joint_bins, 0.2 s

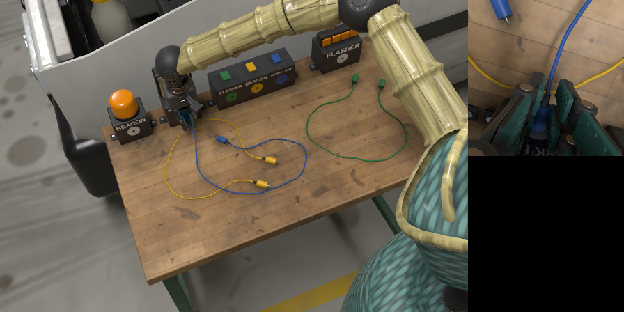R joints 118 10 45 79 126 62 -116, 864 8 56, 4 -2 -100, 27 96 0, 15. Torso joints 582. Base. Camera 13 358 1148, 50 -28 -82, -60 -80 -9

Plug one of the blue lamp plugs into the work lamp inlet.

128 128 128 129 127 127 129 126 128 128 128 128
